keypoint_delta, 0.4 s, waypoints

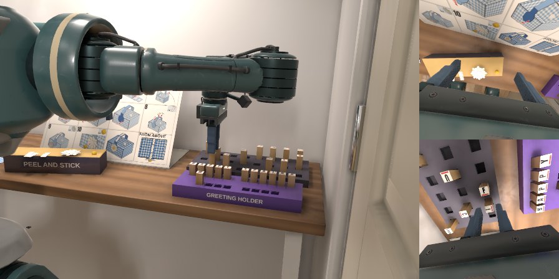R 18 278 955, 0 100 1, -25 0 -97, 28. L -321 204 988, 0 100 -1, 97 0 -24, 110. Base. Camera 353, 1 26 97, 100 -3 0

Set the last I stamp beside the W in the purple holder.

R500523501492499472506499526 L500500500
